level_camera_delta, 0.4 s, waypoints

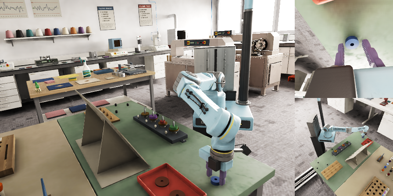R 198 459 548, 0 100 1, -52 -1 85, 41. Base. Camera 481, -2 29 96, 100 8 0

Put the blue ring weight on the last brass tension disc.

R497506503500500500500 B500500500
